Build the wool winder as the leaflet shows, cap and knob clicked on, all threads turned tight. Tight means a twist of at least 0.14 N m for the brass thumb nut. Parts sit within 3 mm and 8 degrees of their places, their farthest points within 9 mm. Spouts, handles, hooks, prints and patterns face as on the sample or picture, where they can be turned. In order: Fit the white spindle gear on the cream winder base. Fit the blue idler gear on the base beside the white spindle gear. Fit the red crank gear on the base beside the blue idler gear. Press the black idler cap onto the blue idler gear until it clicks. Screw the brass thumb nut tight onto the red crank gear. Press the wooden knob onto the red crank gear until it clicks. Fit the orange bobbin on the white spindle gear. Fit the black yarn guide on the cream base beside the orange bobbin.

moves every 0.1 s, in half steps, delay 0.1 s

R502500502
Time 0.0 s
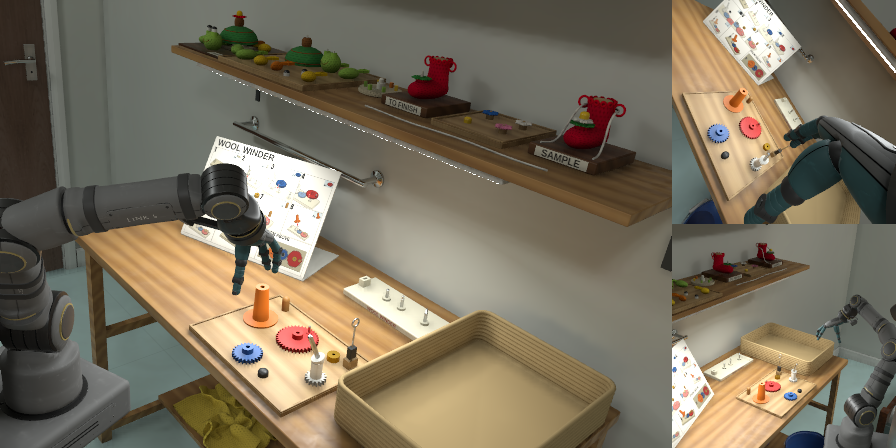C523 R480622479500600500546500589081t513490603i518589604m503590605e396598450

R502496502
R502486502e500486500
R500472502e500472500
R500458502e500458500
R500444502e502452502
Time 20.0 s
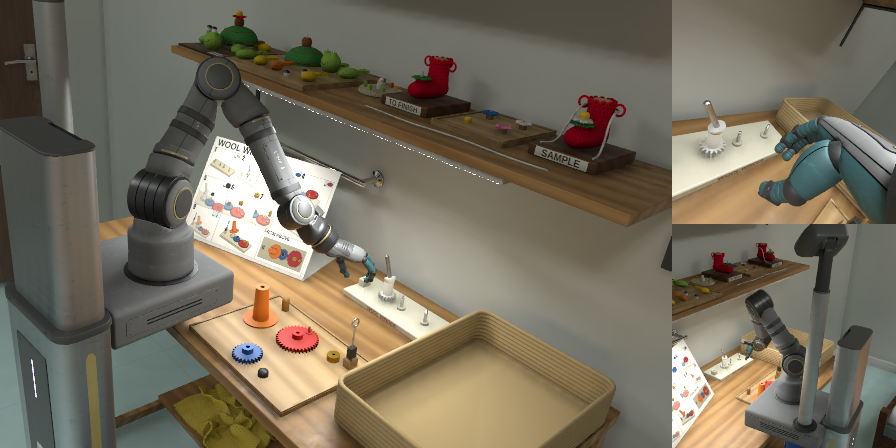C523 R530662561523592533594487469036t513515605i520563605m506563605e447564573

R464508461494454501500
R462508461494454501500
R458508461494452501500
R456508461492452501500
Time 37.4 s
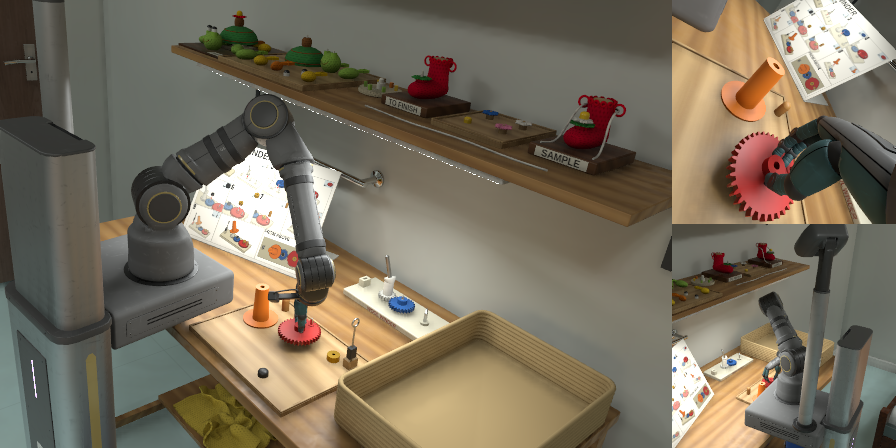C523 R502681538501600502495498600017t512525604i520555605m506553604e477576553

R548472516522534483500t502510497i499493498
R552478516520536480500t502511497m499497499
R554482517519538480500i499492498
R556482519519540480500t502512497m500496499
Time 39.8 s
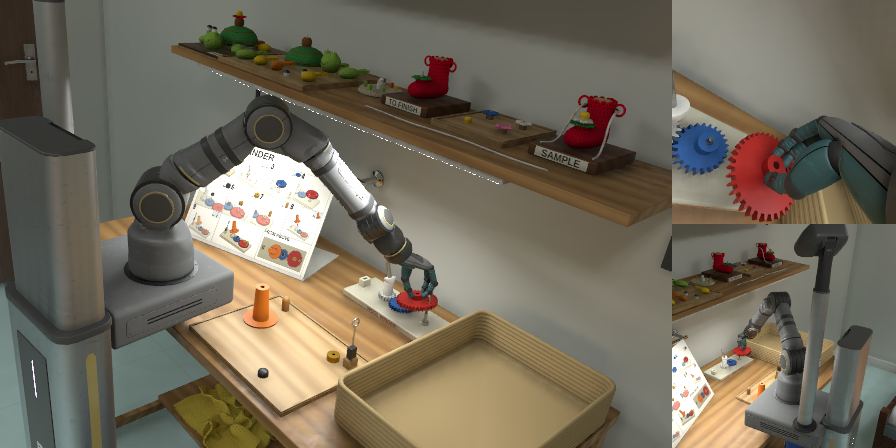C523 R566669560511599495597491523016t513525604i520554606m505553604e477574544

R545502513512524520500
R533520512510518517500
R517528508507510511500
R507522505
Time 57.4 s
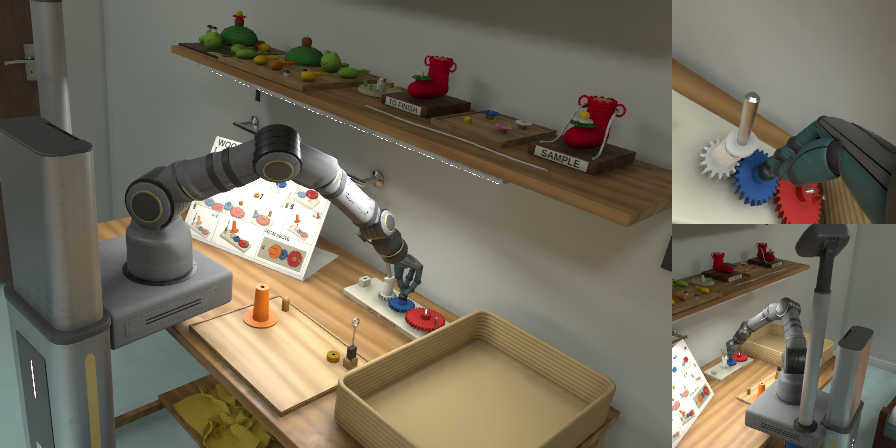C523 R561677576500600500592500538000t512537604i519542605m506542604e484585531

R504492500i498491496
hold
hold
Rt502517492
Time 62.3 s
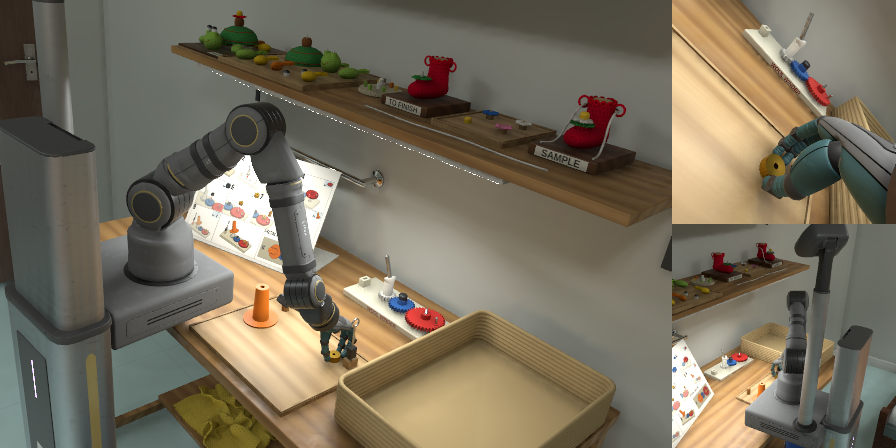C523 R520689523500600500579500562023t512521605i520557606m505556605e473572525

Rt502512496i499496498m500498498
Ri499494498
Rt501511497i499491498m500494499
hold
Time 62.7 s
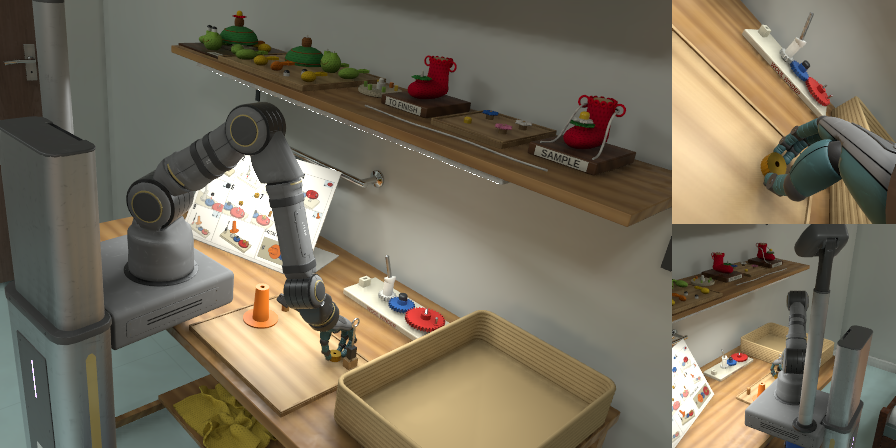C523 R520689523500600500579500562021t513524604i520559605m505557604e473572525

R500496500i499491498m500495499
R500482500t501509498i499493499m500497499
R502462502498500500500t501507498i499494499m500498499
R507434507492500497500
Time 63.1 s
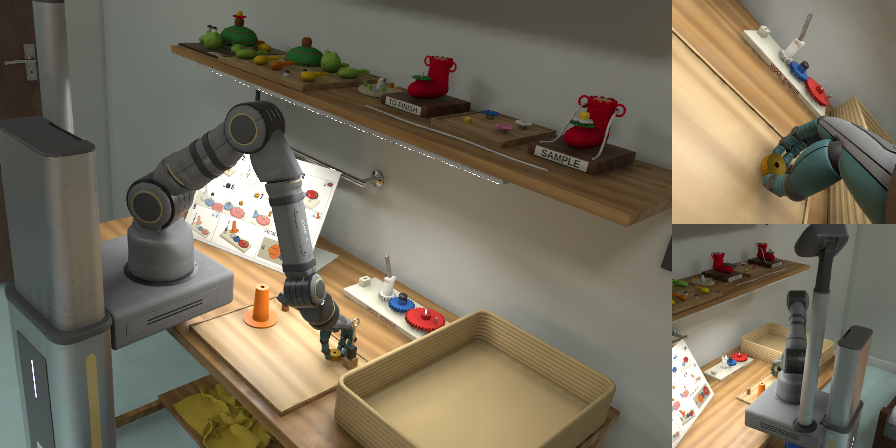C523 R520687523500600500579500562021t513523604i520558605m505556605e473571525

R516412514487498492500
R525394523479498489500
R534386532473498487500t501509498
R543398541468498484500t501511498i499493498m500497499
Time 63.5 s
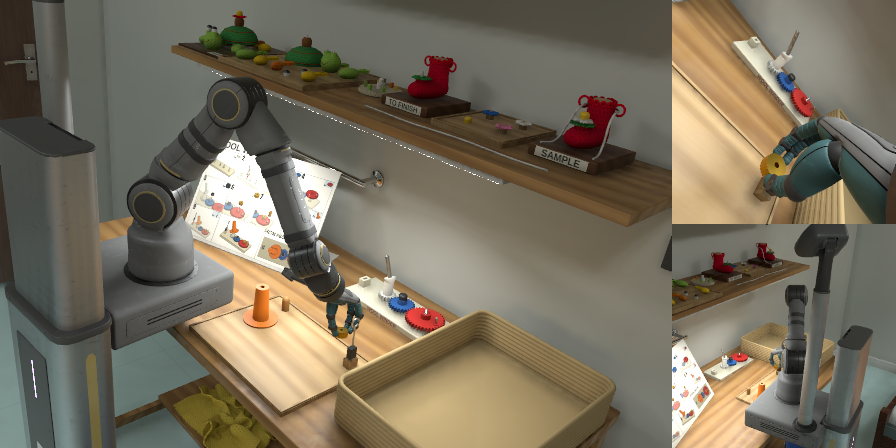C523 R523672525504600491578502562022t513523604i520558605m505556604e464562530

R553420547462496479500t501512497i499492498m500496499
R566454556460494479500
R577480564460494479500t501512497i499491498m500495499
R588506571466496484500
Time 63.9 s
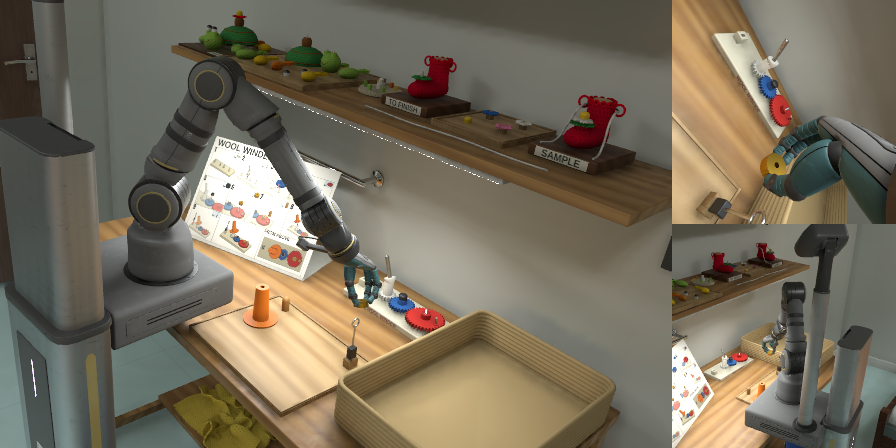C523 R533659533516594470577507563021t512523604i520558605m505556605e454556537

R592522575475496489500
R583528566488496497500e568540506
R572524555502496500500e562542451
R564516540510500503500e556544418
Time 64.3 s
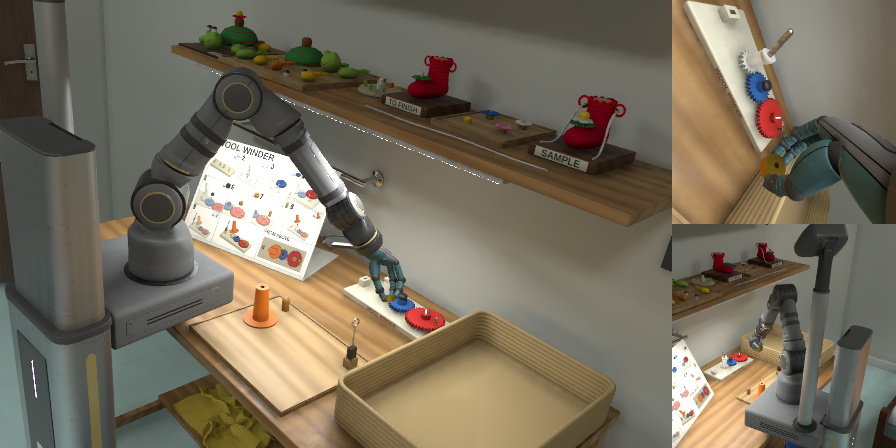C523 R548663545522588458576512564021t512523604i521557605m505556605e463561543

R562512538515500506500
R569514545525500511500t502513497
R575518549534500516500
R575516545542500519500
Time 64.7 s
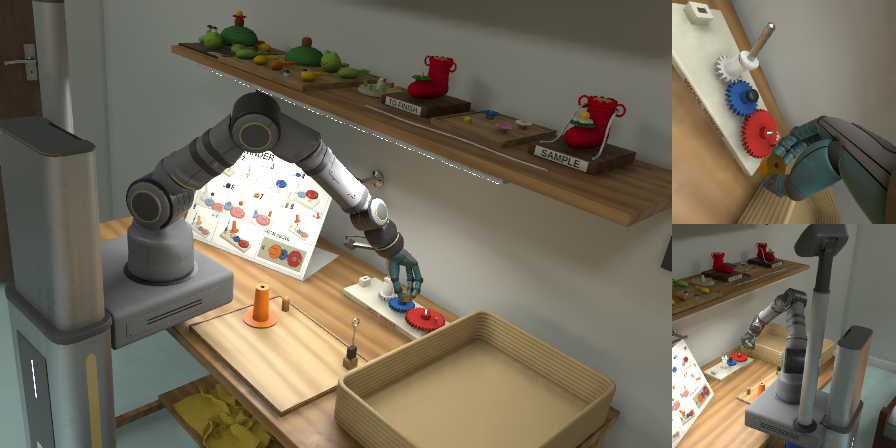C523 R559666552517593467576509565021t512523604i521557605m505556605e473570528

R568514540542502521500
R558516533542500521500
R549520528538500519500
R534528518527500513500
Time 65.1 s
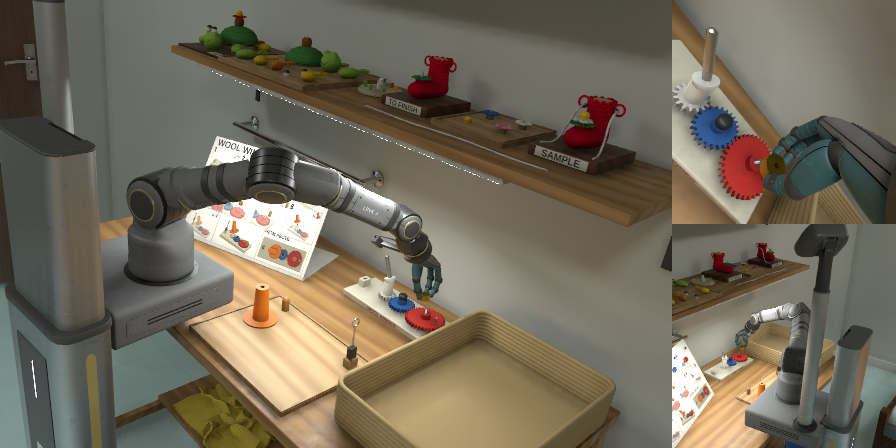C523 R570669560504599490575503566021t512523605i521557605m505556605e483590516

R519532510515500508500
R507524505
R502512502
R500502502500500498500
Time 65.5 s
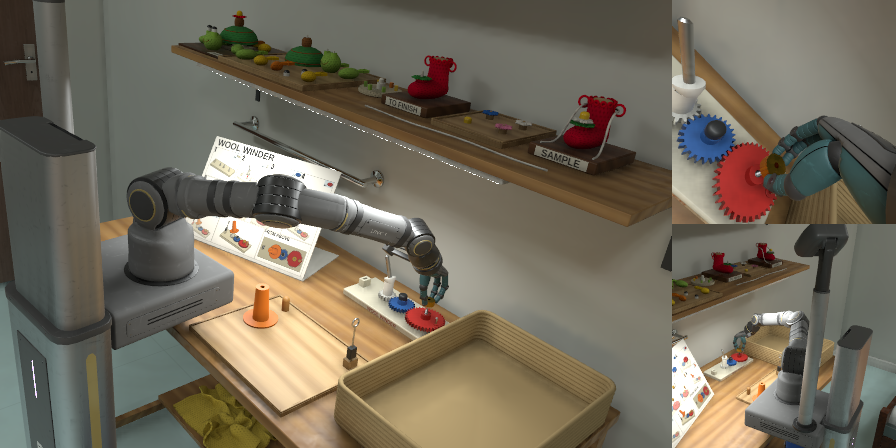C523 R574674562499600500575501566021t512523605i521557605m505556605e487602516

hold
hold
R500500500
R496502498500500498500
R494504497498500496500
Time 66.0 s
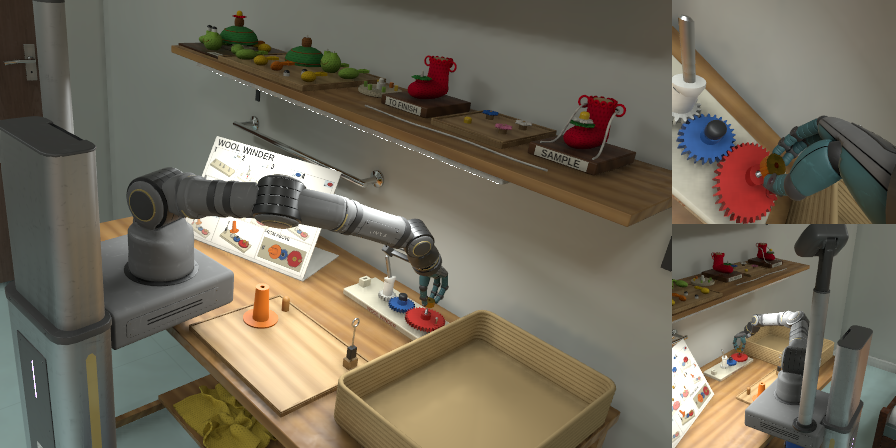C523 R574674562500600500575500566021t512523605i521557605m505556605e487602516

R496508498t503513497m500495498
R498510500
R500512500
R500510500
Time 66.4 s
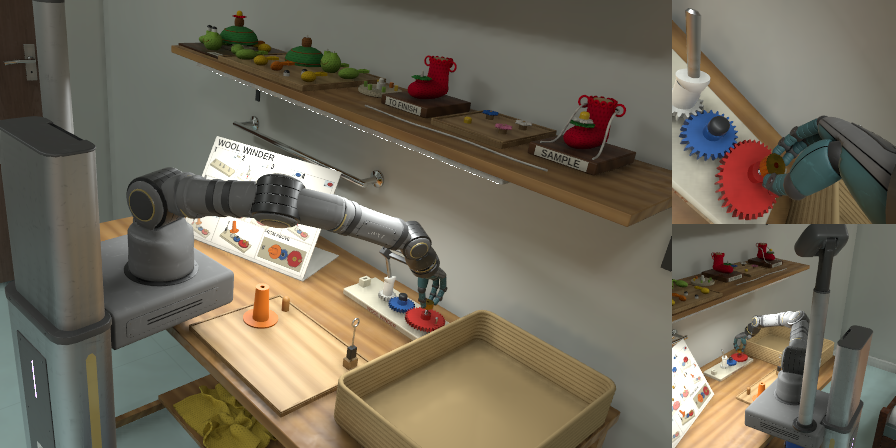C523 R573675561502600499575499566021t513523605i521557605m505556605e486602515

R500510500
R500510502
R500512502
R500512502
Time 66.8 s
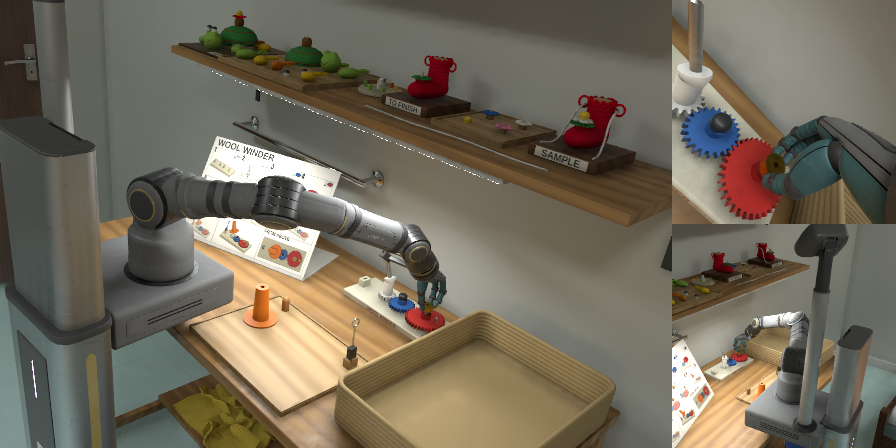C523 R573677561502600499575499566021t514523605i521557605m505556605e486603515

hold
hold
hold
R498500502500514500500t501514495i498491497
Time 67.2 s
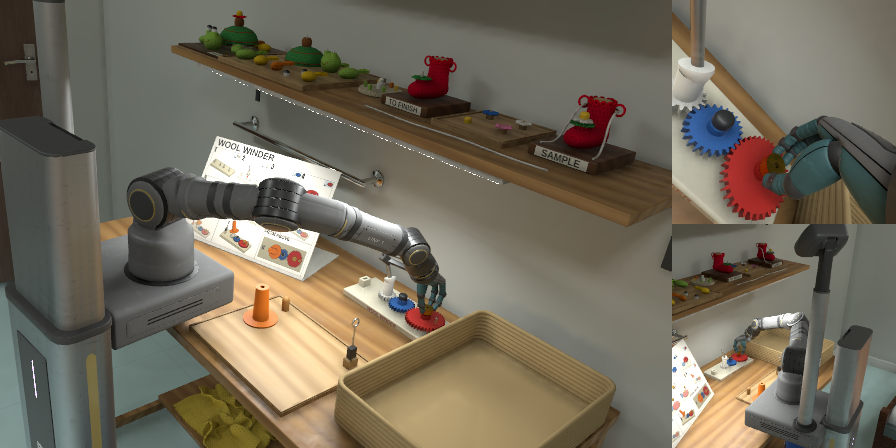C523 R573678561502600499575499566021t514523605i521557605m505556605e487604515

R498500502500532500500t501515495i498490497m500495498
R498502502500554500500m500494498
R496504502500572502500
R496502502500582502500
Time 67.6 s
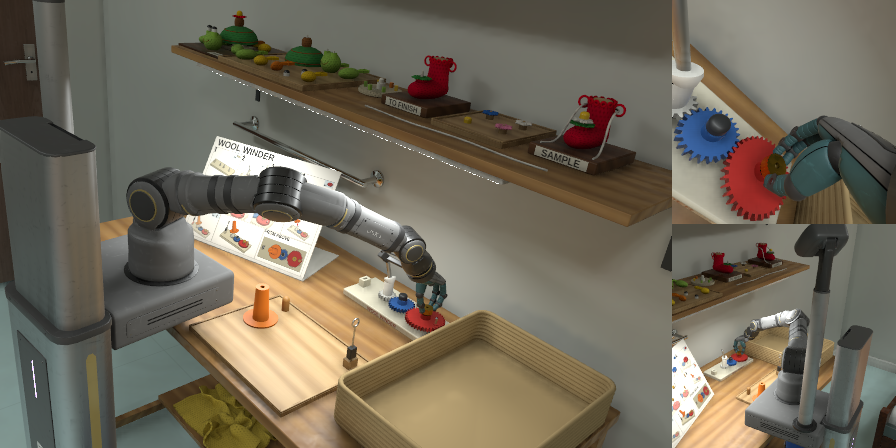C523 R573679562502600499585499553021t512524604i520557605m505556605e487598519

R498500500500584500500e489438646
R500498500498574498500
R500498500498558498500t505514496
R500498500498536498500
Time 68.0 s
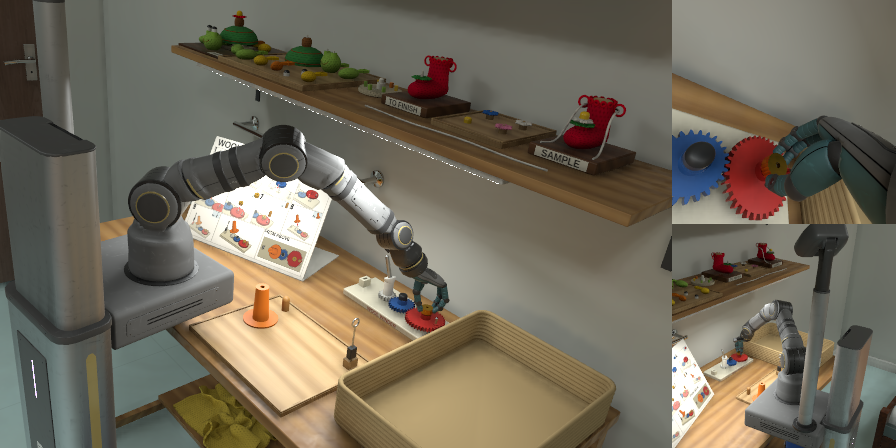C523 R573679562501600499600500509021t511524604i520557605m506557605e485586541

hold
R500498500500506500500
Rt503510497i499492498m499496498
hold
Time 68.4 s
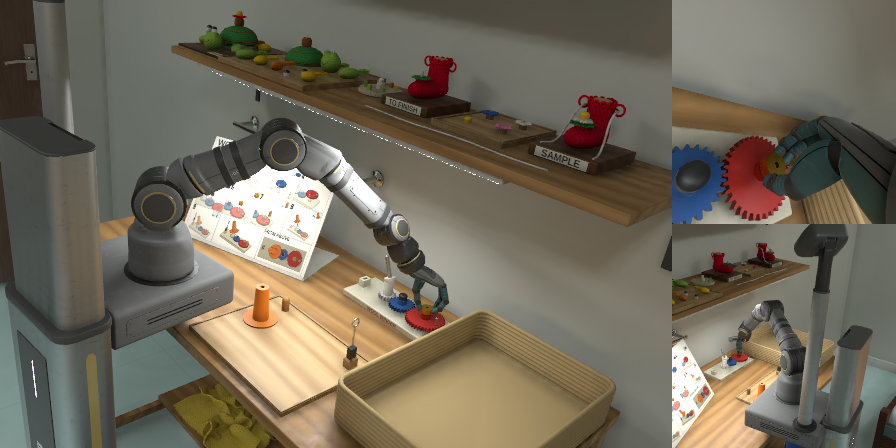C523 R573679562501600498600499493021t513524604i520557605m506556605e484585549

Rt502508498i499494499m500497499
Rt500503500i499498500m500499500
Rt499500500i500501500m501501500
R500500502500502500500t500499500i500501500m500501500
Rt500499500i500502500m500502500
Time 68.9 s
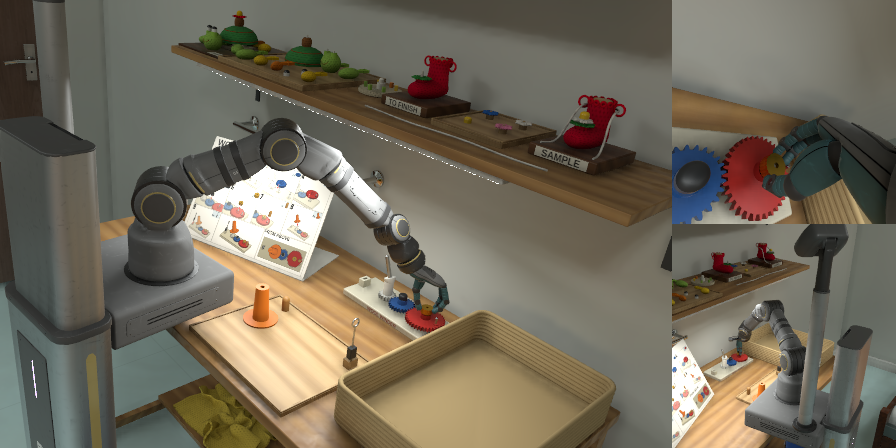C523 R573678562501600498600499493024t513522605i520559606m506557605e484586548

R501500512502500502500t500498500i500502500m500502500
R501498524504500502500t500494500i500505500m500506500
R499498538i500503500
R495498544m500504500
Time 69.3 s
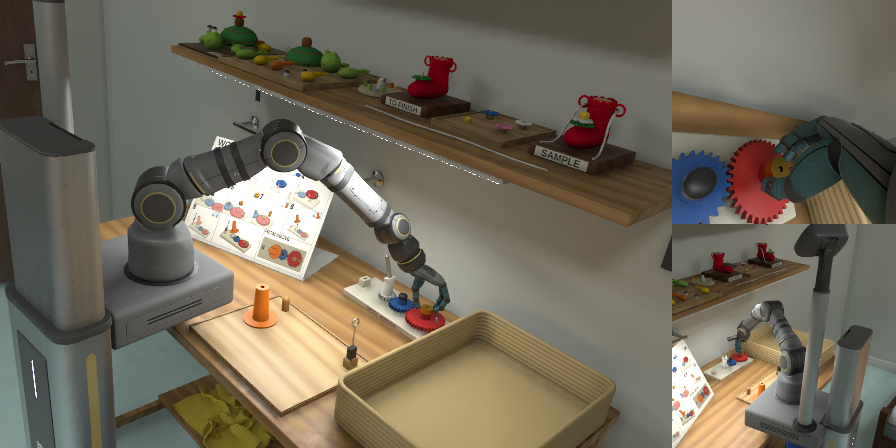C523 R573678564500600500600500493032t512518605i520563606m505562605e484586548

R487498521m500501501
R481498490
R479498459
R481500441
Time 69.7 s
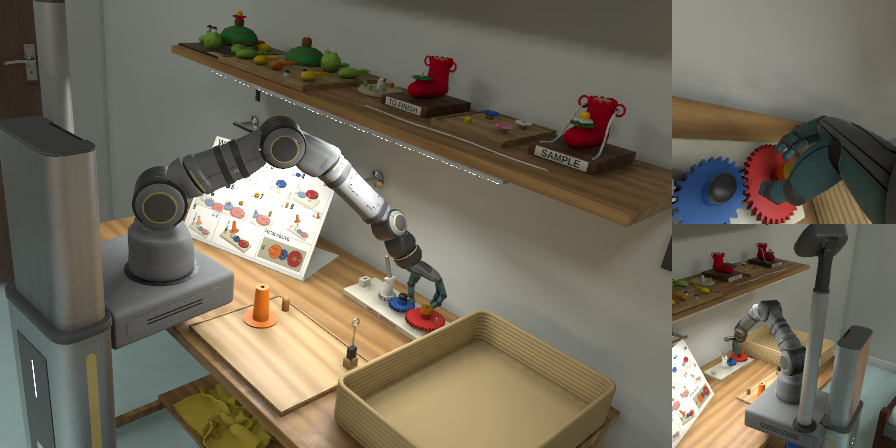C523 R571678567500600500600500493036t512516605i520563606m506564606e483585551

R490502432m499497499
R500502436m498492498
R518502454i498493499m499494498
R536500482i498492499m500499500
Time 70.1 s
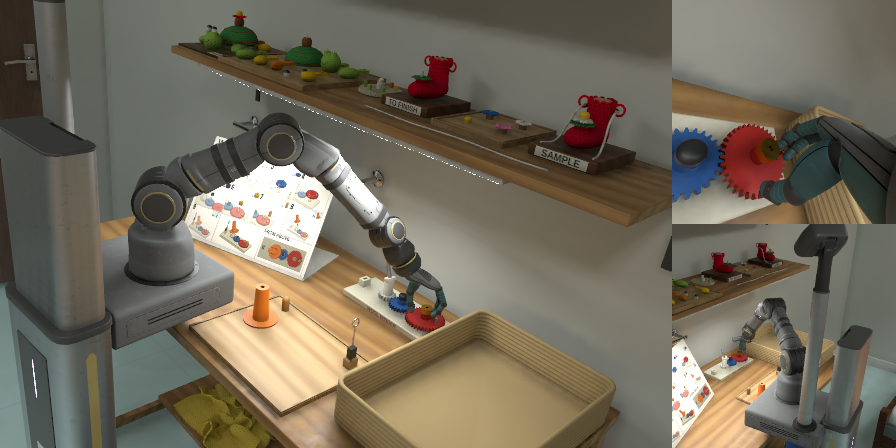C523 R570678557500600500600500493037t512515605i521566606m505563605e483582547

R541500515i499498500
R533500540
R521498561i500501500
R508498569
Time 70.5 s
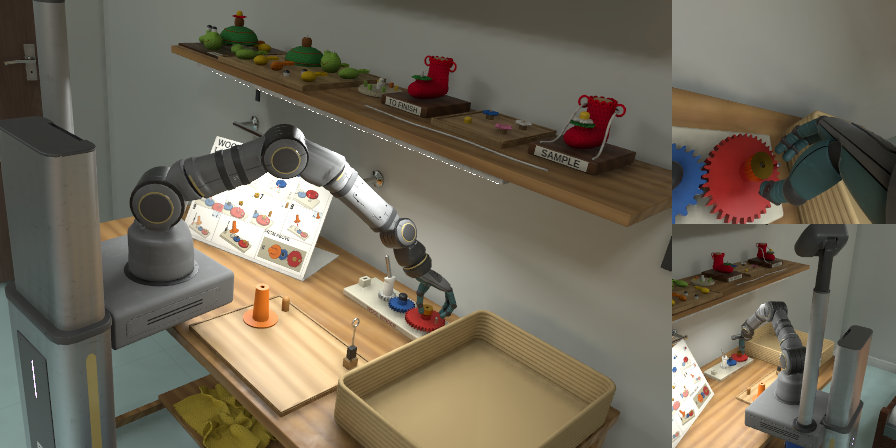C523 R576679559500600500600500493036t511515605i520563605m505563605e486587544

R488498563t504502500e496500532
R472500545t506506500
R462500512
R466498484t500501500
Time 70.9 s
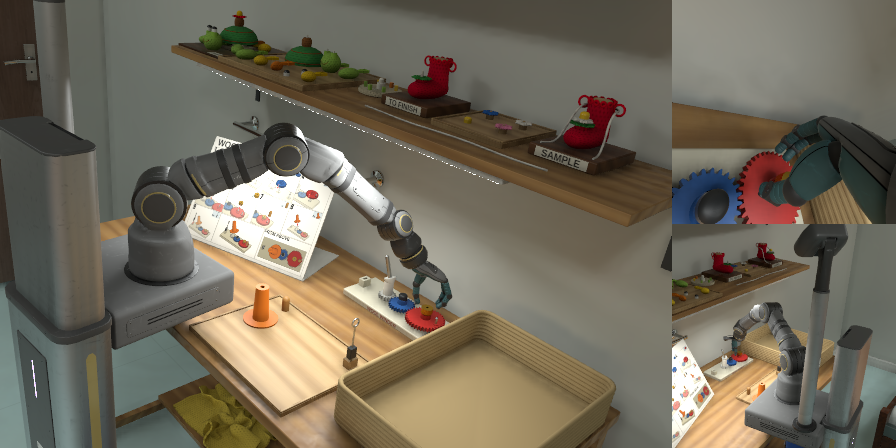C523 R574679568500600500600500493036t513515605i520563605m505563605e485588549

R473498456
R481500441
R490500432
R500502436m499492498
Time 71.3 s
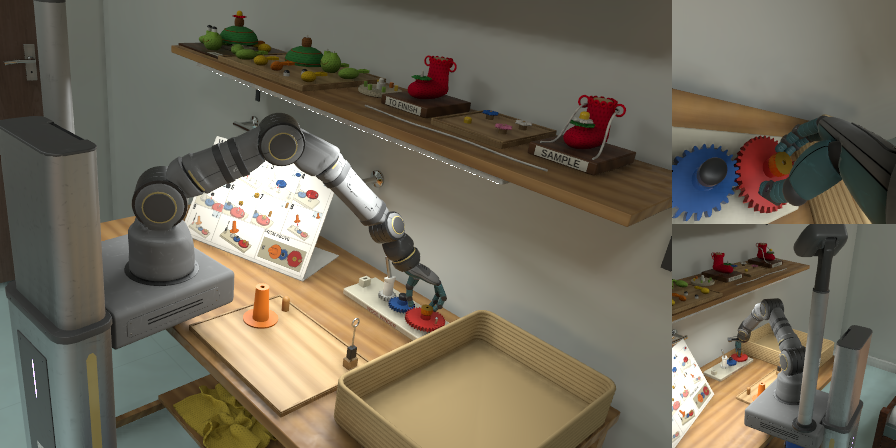C523 R570678563501600501600499493041t513515605i521567605m506570606e483583549

R518500454m499493498
R536500482i499493500m500499500
R541500513i500498500
R533500540
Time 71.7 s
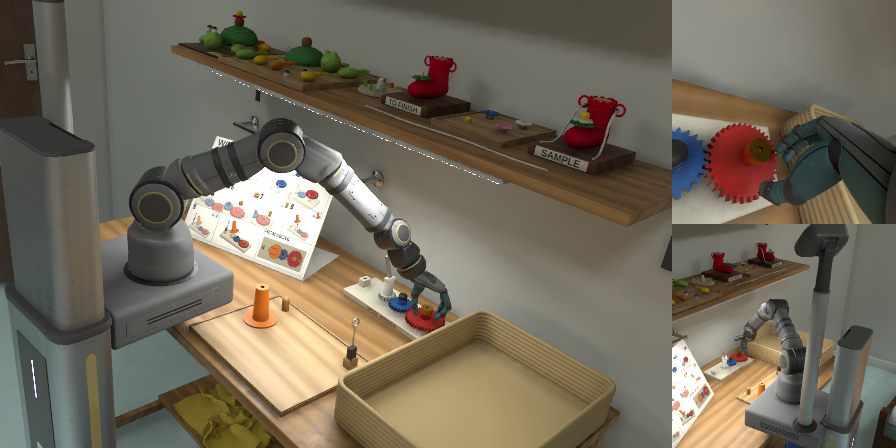C523 R573678555500600500600500493035t513515605i520563605m505563605e484584543

R521500559i500501500
R508498567
R488498563t504502500
R472500547t506506500
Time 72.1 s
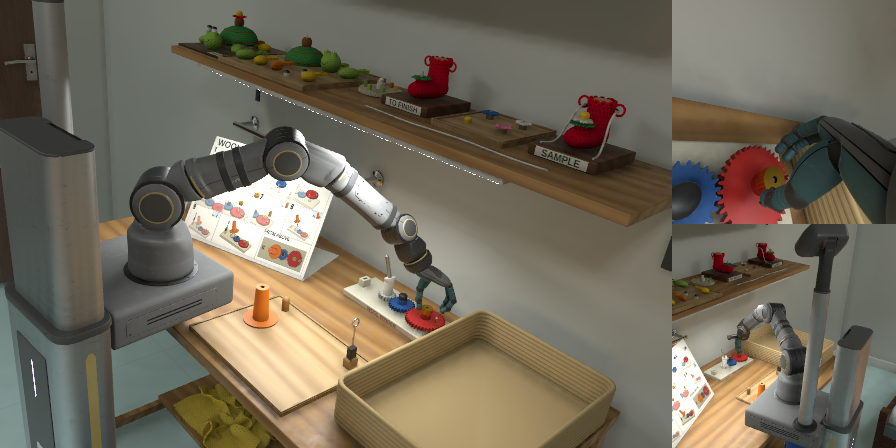C523 R576678565500600500600500493040t509510605i520563605m505563605e486589546

R464500514
R466498484t500501500
R473498456
R481500441
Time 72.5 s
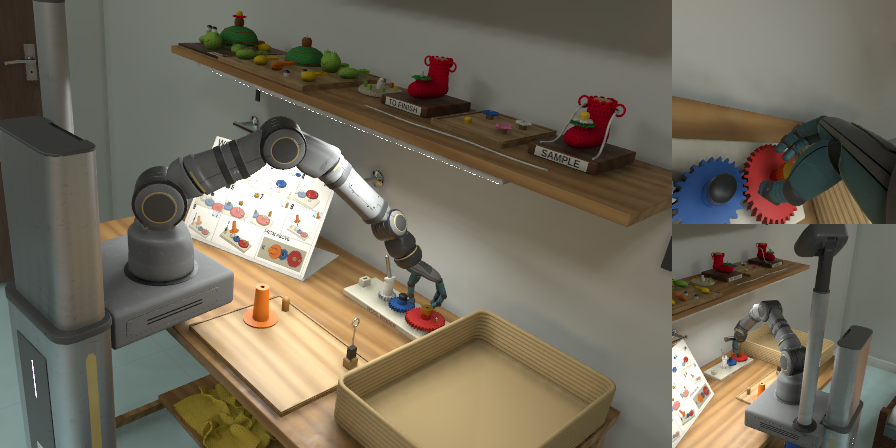C523 R571678567500600500600500493036t513515604i520563605m506564605e484585551

R490500432
R500502436m498492499
R518502454i498493500m499494499
R536500482i499493500m500499500
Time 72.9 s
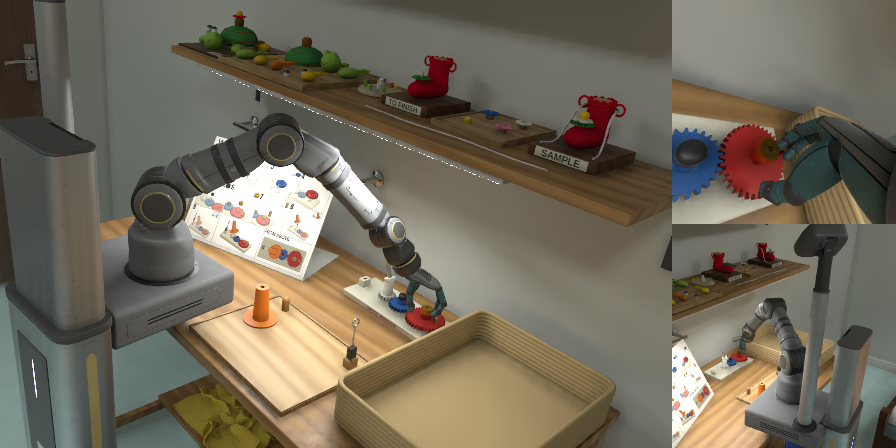C523 R570678557500600500600500493037t513515605i520566605m505564605e483582546

R541500513i500498500
R533498540
R521498559i500501500e512528520
R508498569
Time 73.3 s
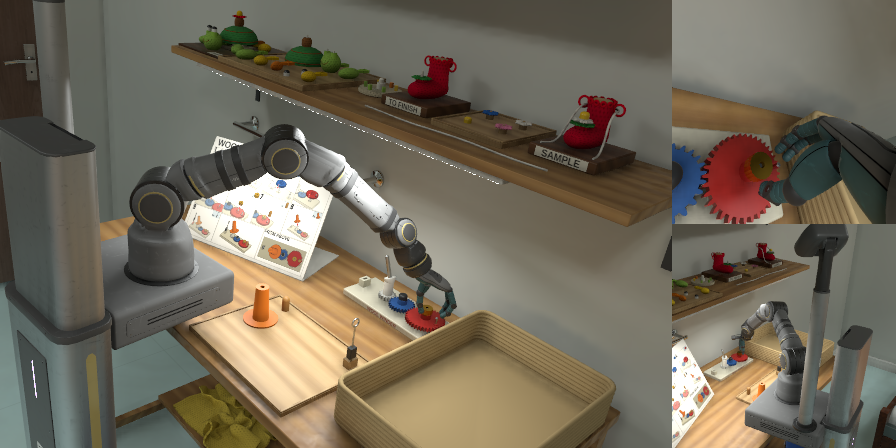C523 R576678559500600500600500493036t512515605i520563606m505563605e486587543

R488498563
R472500547t506506500
R464500512
R466498484t501501500
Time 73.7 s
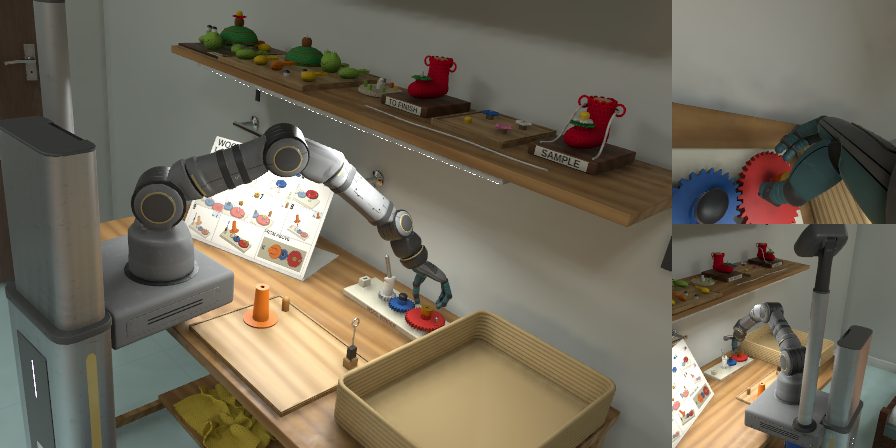C523 R574678569500600500600500493036t513515605i520563606m505563605e485588548

R473500456
R481500441t499500500
R490500432
R500502436m499492498
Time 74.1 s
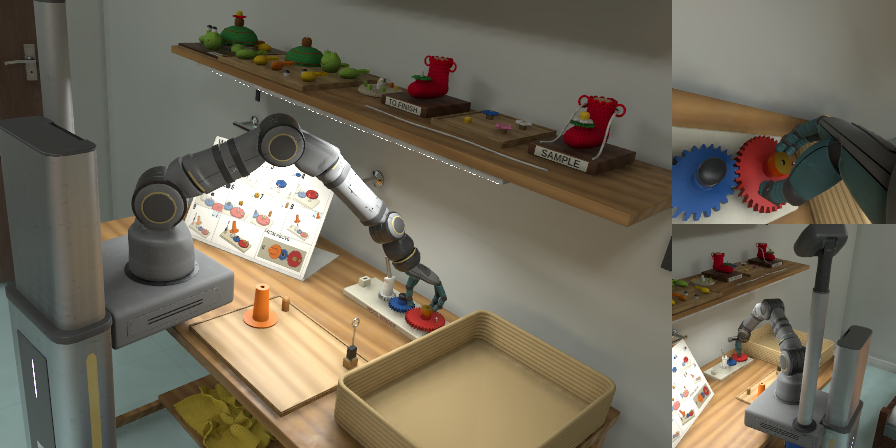C523 R570678562501600500600499493041t513515604i521567606m506570606e483583548

R518500454i498493499
R536500482i499493499m500499500
R541500515i500498500
R532500538
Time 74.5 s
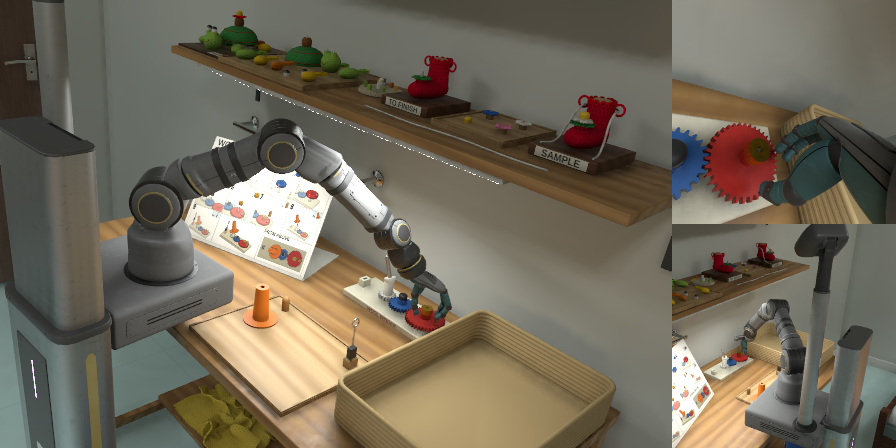C523 R573678555500600500600500493035t513515604i520563605m505563605e484584542

R507500541i500501500
R486498531
R482498518
Rt502501500
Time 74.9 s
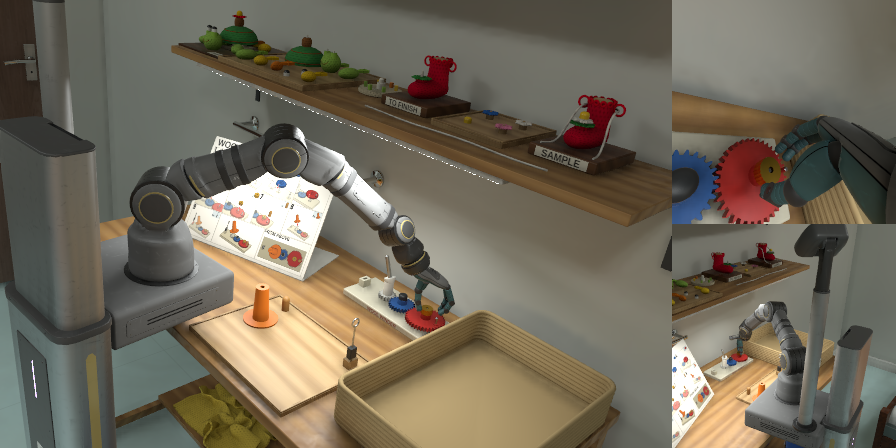C523 R574678561500600500600500493036t511514604i520563605m506563605e486587545

hold
hold
R499498512
R497498524
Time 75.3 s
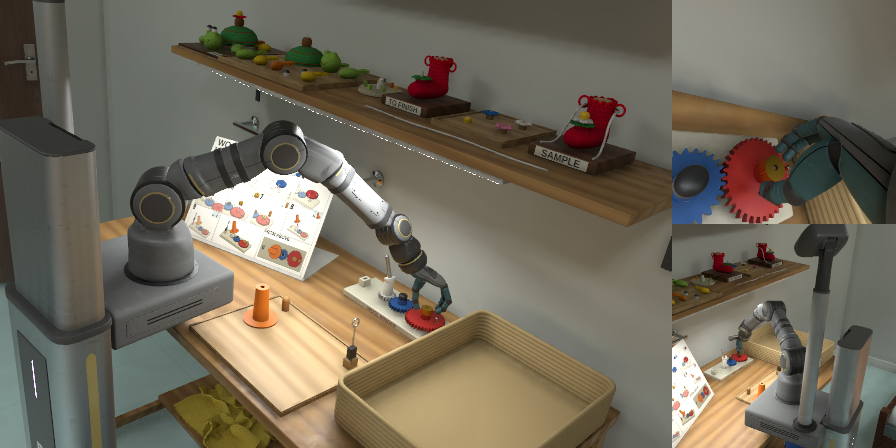C523 R573678562500600500600500493036t513515604i520564605m506563605e485586546

R495498538
R493500541
R487500521
R481500490
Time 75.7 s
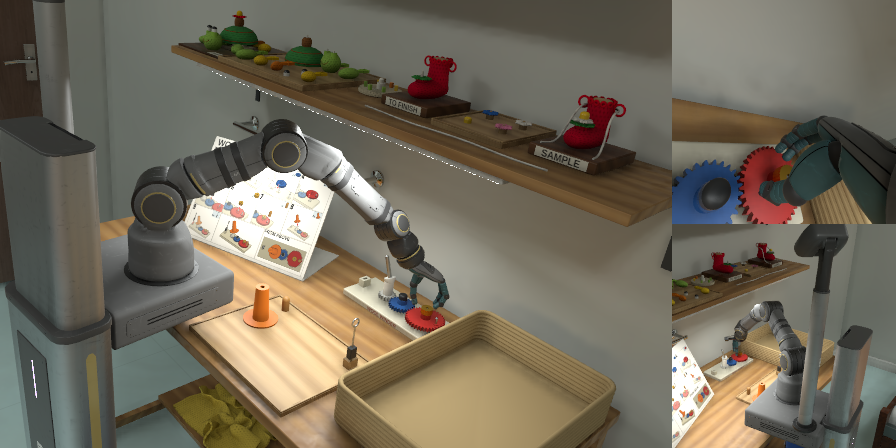C523 R573678568500600500600500493036t513515604i520564605m506563605e484586549

R479500459
R481500441
R490500432
R498502435m498493498
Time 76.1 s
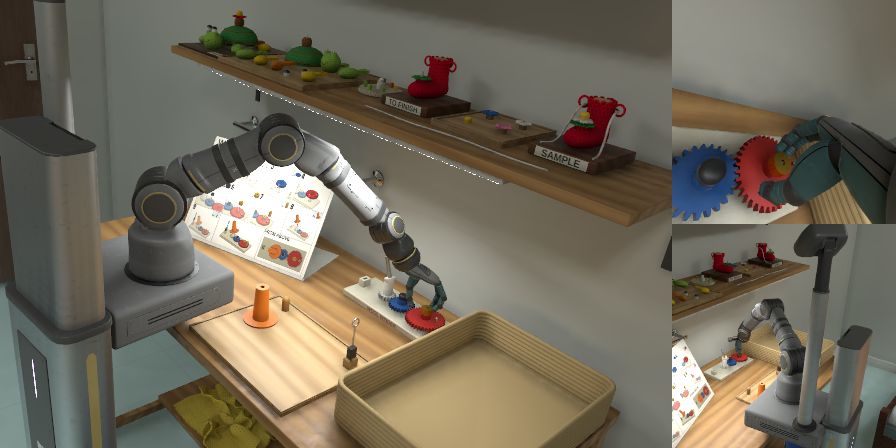C523 R570678562501600500600499493041t513515604i521568605m506569606e483583549

R517500456i498493500m499495499
R536500482i499493500m500499500
R542500515i500498500e520536480
R533500540
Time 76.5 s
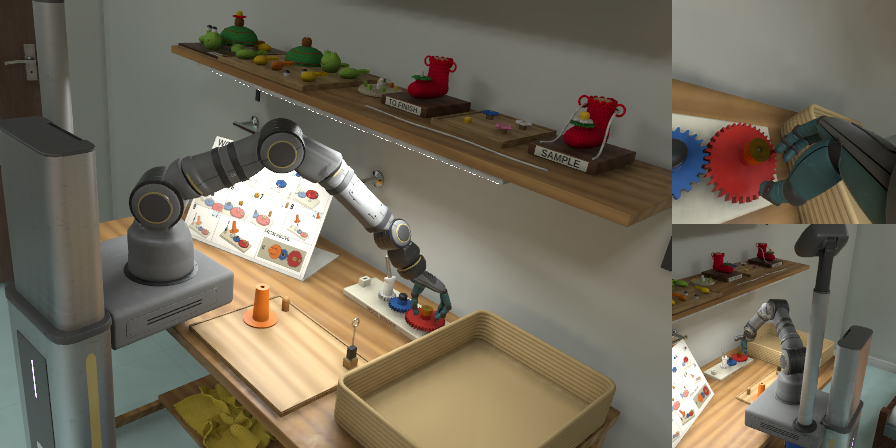C523 R573678555500600500600500493035t513515604i520563605m505563605e484584543

R521498559i500501500
R508498567
R488498565
R472500547t506506500
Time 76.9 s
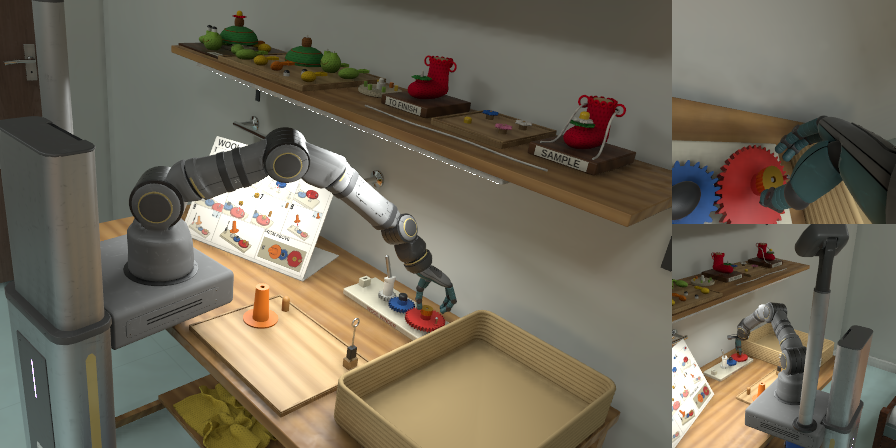C523 R576678565500600500600500493040t509510604i520563605m505563605e487589544

R464500512
R466500482t501501500
R473500456
R481500443t499500500
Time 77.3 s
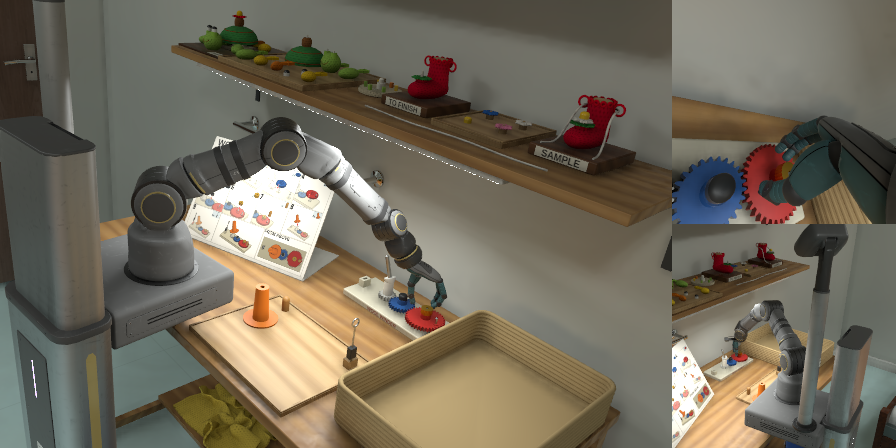C523 R571678567500600500600500493036t513515604i520563605m506564606e484585549

R490500432
R498500435m499492499
R517500456i498493500m499494499
R536500482i499493499m500499499
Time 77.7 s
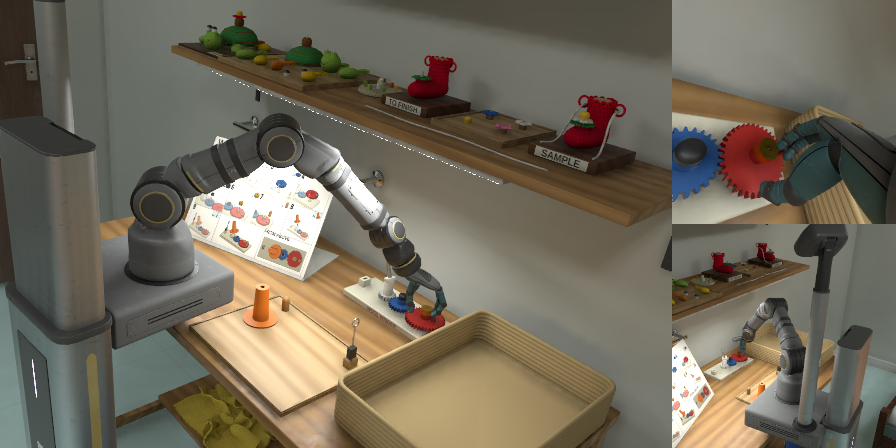C523 R570678556500600500600500493037t513515604i520566606m506563605e483582545

R542500515i500498500m500501500
R534500538
R521498559i500501500
R508500567
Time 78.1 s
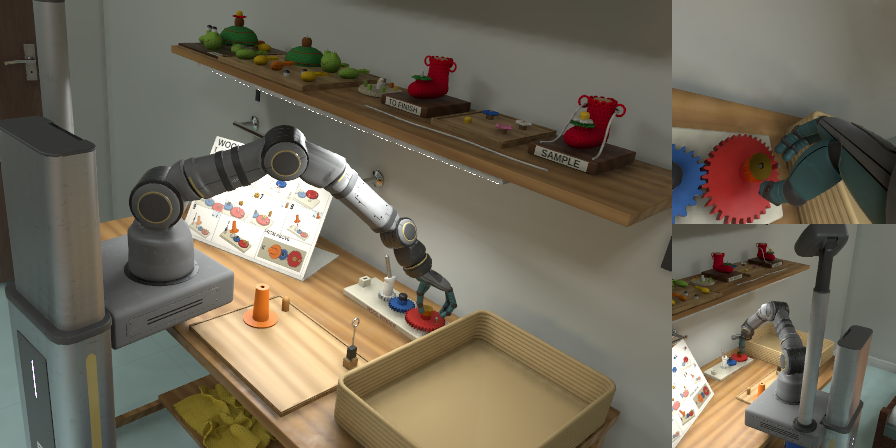C523 R576678559500600500600500493036t512515604i520563605m505563605e486588542

R488500565t504502500
R472500549t507506500
R464500512t503504500
R466498482t500501500
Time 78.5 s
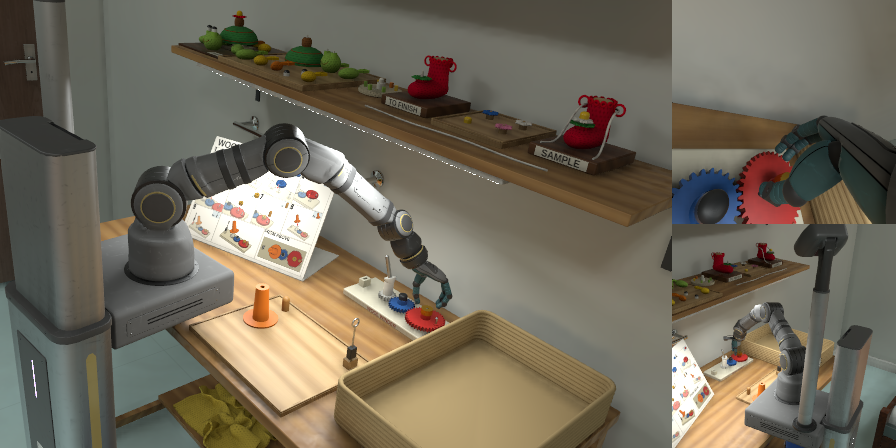C523 R574678569500600500600500493036t513515604i520563605m505563605e486588548

R473498456
R481498441
R490500434
R497502437m499492499
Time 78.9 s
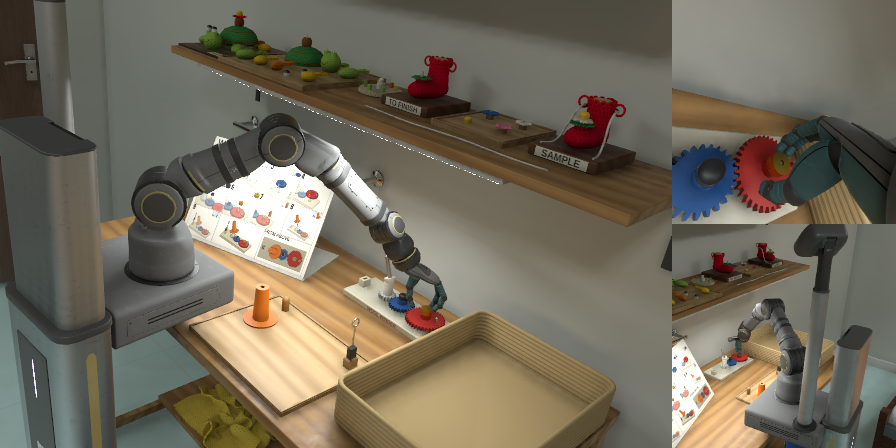C523 R570678562501600500600499493040t513516604i521566605m506569606e483583548

R517504456
R537506480i499496500m500499500
R543500513e520538480
R532500536500498500500i500500501m500501500
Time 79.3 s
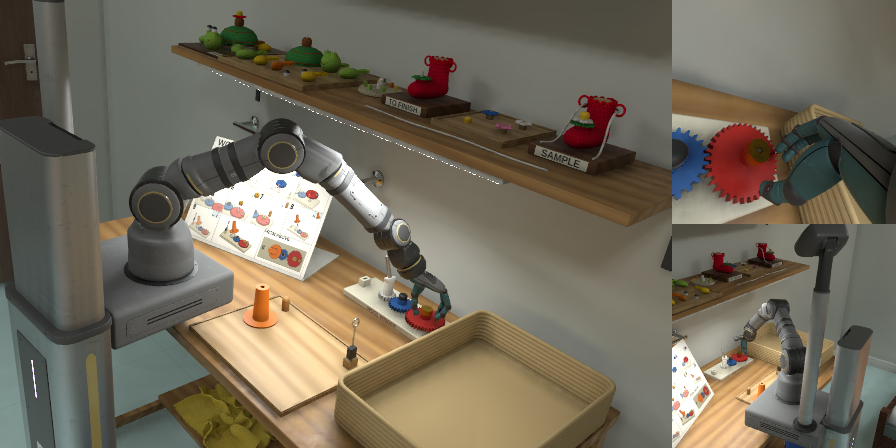C523 R573678555500600500600500493035t513515604i520563605m506563605e484584542

R507498539500484500500i500501500
R486500531500466500500
R482500518500442500500
R487502508500424500500
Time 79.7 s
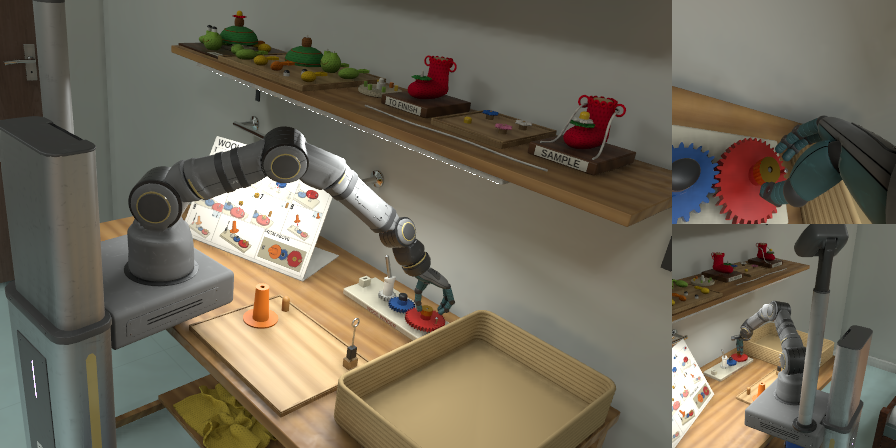C523 R574679561499600500600501505036t512515604i520564605m506563605e486588540

R498498502500412500500
R502494498502406498500
R504492497502404498500
R503494494504410498500
